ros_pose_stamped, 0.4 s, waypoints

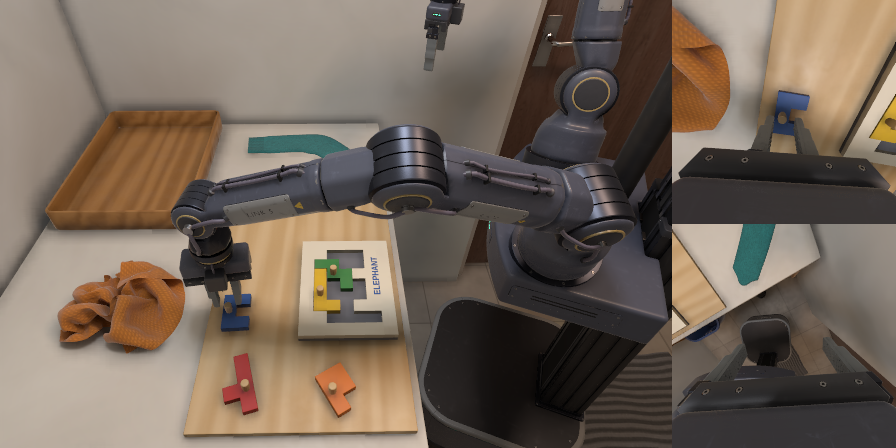R 396 -204 295, 0 0 -100, 0 -100 0, 110. L 603 441 63, -1 -1 -100, -86 -50 1, 28. Base. Camera 236 825 735, 26 -67 -70, -93 -37 0
right_pose: {position: {x: 0.3959, y: -0.2042, z: 0.2951}, orientation: {x: 1.000, y: 0.000, z: -0.001, w: 0.000}}
right_gripper: {position: 0.1100}
left_pose: {position: {x: 0.6030, y: 0.4411, z: 0.0634}, orientation: {x: 0.867, y: -0.498, z: -0.001, w: 0.004}}
left_gripper: {position: 0.0284}
base: {forward: 0.0000, left: 0.0000, turn_left: 0.000}

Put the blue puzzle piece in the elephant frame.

right_pose: {position: {x: 0.3959, y: -0.2044, z: 0.2951}, orientation: {x: 1.000, y: 0.000, z: 0.000, w: 0.000}}
left_pose: {position: {x: 0.6047, y: 0.4422, z: 0.0634}, orientation: {x: 0.867, y: -0.498, z: -0.001, w: 0.002}}
base: {forward: 0.0000, left: -0.0001, turn_left: 0.000}
